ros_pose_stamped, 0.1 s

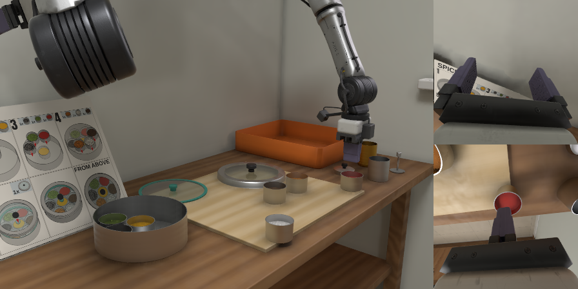R -171 -547 99, 1 -1 -100, -2 -100 1, 0. L 281 79 440, 95 14 -27, 18 -98 12, 94. Base. Camera -601 572 429, 60 -76 -25, -79 -62 0
right_pose: {position: {x: -0.1711, y: -0.5472, z: 0.0992}, orientation: {x: 1.000, y: -0.011, z: 0.005, w: 0.004}}
right_gripper: {position: 0.0000}
left_pose: {position: {x: 0.2805, y: 0.0795, z: 0.4404}, orientation: {x: -0.791, y: -0.111, z: -0.602, w: 0.006}}
left_gripper: {position: 0.0940}
base: {forward: 0.0000, left: 0.0000, turn_left: 0.000}

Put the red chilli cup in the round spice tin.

right_pose: {position: {x: -0.1735, y: -0.5513, z: 0.0993}, orientation: {x: 1.000, y: -0.013, z: 0.000, w: 0.001}}
left_pose: {position: {x: 0.2807, y: 0.0794, z: 0.4407}, orientation: {x: -0.790, y: -0.111, z: -0.602, w: 0.007}}
